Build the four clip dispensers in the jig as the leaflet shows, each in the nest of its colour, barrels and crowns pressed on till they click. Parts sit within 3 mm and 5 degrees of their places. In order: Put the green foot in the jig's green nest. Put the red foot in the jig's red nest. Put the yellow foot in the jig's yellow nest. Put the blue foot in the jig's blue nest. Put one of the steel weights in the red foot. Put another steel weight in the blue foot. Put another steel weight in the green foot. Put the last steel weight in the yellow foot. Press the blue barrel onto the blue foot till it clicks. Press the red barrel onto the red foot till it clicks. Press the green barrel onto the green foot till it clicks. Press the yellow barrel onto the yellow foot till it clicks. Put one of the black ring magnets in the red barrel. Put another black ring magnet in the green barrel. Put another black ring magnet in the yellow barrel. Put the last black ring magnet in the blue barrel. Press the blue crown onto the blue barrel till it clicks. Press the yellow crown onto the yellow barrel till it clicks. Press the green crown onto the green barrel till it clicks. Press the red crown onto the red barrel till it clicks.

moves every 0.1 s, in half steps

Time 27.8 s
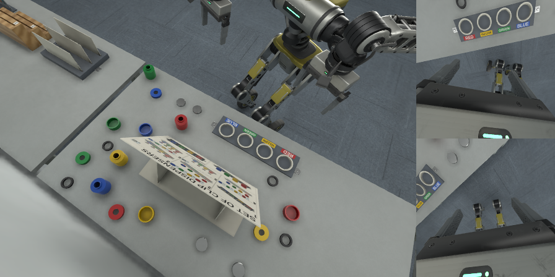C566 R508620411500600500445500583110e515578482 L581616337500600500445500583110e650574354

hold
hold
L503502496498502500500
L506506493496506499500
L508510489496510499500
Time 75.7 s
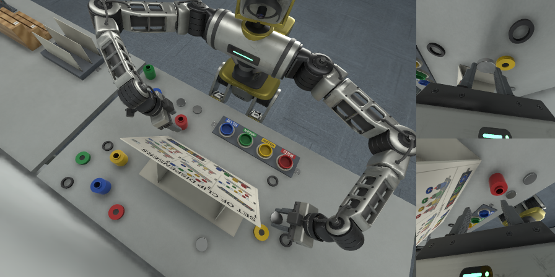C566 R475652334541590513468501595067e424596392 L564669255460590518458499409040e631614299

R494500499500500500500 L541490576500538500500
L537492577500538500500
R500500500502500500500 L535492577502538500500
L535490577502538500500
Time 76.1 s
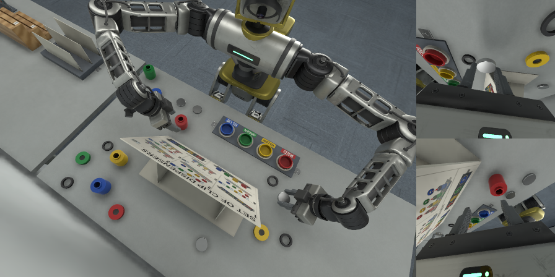C566 R475652334541590514468500595067e424596392 L571668269466590526438499422040e640613306

L532490578502536498500
L528492580500536498500
L524492581500538500500
L522492580502538500500
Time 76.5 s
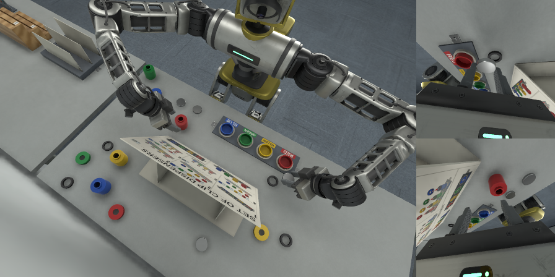C566 R475652334541590514468500595067e424596392 L578666289476590535417499445040e646612314

L522494580502536500500
L519498576502534500500
L515502564502528498500
L510508547500520498500
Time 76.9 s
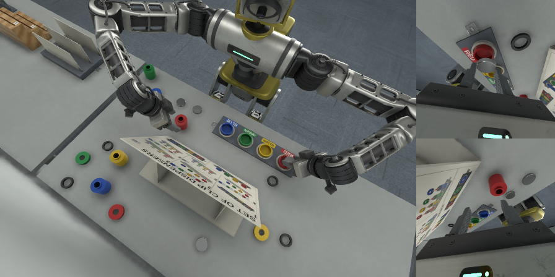C566 R475652334541590514468500595067e424596392 L582666304485590541406500466040e650611320

L507510526500510500500
L504508509
hold
L500502500
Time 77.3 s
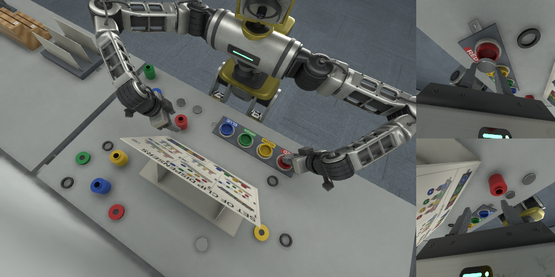C566 R475652334541590514468500595067e424596392 L582667306486590541405500468040e651610321

hold
hold
hold
L500512500
L500524500502500500500
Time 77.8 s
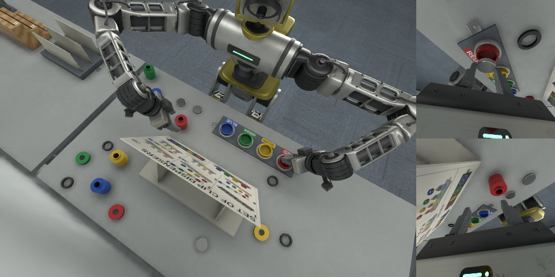C566 R475652334541590514468500595067e424596392 L582669306486590541405500468040e651610321

L500528500
L500524500
L500518500
L500512500
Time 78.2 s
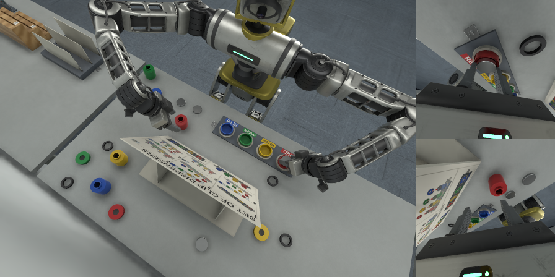C566 R475652334541590514468500595067e424596392 L582674306486590542405500468040e651611320

hold
hold
hold
L498500500500500500515
hold
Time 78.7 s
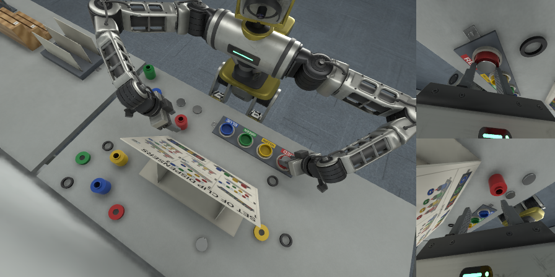C566 R475652334541590514468500595067e424596392 L582675306486590542405500468054e650611320

L500500500
hold
L500488500498504500500
L498466500496510499500
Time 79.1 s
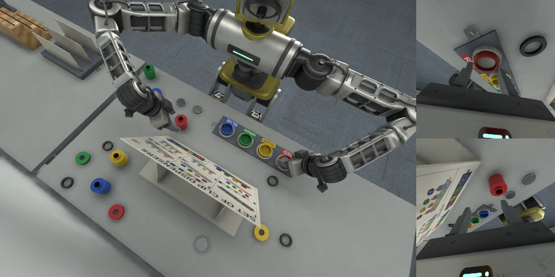C566 R475652334541590514468500595067e424596392 L582674306486590541405500469055e650611320

L487448503492520498507
L469440512490530498500
L450448516488534498500
L432468520486534497500
